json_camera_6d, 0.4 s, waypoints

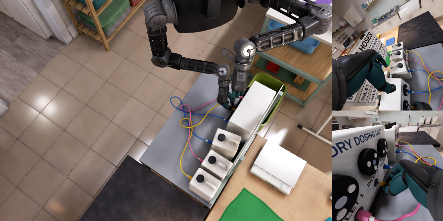R 374 -20 1711, 55 61 57, -55 78 -30, 3, tips 18 34 124, 16 60 125, 7 45 62, -10 43 55. L 307 -84 1356, 5 40 91, 9 -91 40, 41, tips 15 -8 124, 15 -85 125, 7 -43 74, -10 -40 66. Base. Camera 1638, -5 -39 -92
{"right": {"position": [0.374, -0.020, 1.711], "rotation": [0.626, 0.151, -0.765, -0.550, 0.781, -0.296], "gripper": 0.003, "thumb": [0.018, 0.034, 0.124], "index": [0.016, 0.060, 0.125], "middle": [0.007, 0.045, 0.062], "ring": [-0.010, 0.043, 0.055]}, "left": {"position": [0.307, -0.084, 1.356], "rotation": [-0.995, -0.060, 0.080, 0.088, -0.913, 0.398], "gripper": 0.041, "thumb": [0.015, -0.008, 0.124], "index": [0.015, -0.085, 0.125], "middle": [0.007, -0.043, 0.074], "ring": [-0.010, -0.040, 0.066]}, "base": [0.000, 0.000, 0.000]}

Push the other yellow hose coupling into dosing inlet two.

{"right": {"position": [0.378, -0.018, 1.710], "rotation": [0.636, 0.149, -0.757, -0.541, 0.785, -0.301], "gripper": 0.000, "thumb": [0.020, 0.043, 0.121], "index": [0.017, 0.051, 0.122], "middle": [0.007, 0.045, 0.063], "ring": [-0.010, 0.043, 0.055]}, "left": {"position": [0.307, -0.084, 1.356], "rotation": [-0.995, -0.061, 0.080, 0.088, -0.913, 0.398], "gripper": 0.041, "thumb": [0.015, -0.008, 0.124], "index": [0.015, -0.085, 0.125], "middle": [0.007, -0.044, 0.073], "ring": [-0.010, -0.040, 0.065]}, "base": [0.000, 0.000, 0.000]}
